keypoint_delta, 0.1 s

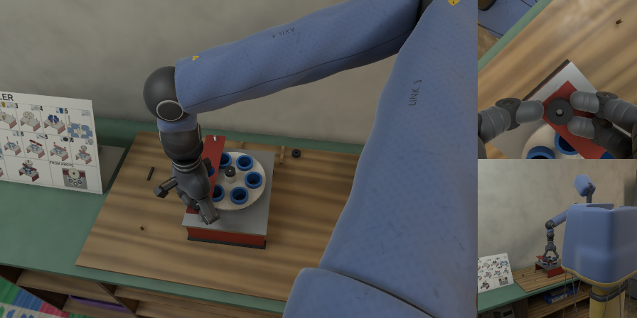R -130 733 419, -1 100 -1, -58 1 81, 27, tips 0 -27 159, 15 23 160, -15 22 159. Camera 907, -3 79 61, 100 4 0

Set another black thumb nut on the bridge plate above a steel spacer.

R501500502516501510482500487t500499500i500502500m500502500
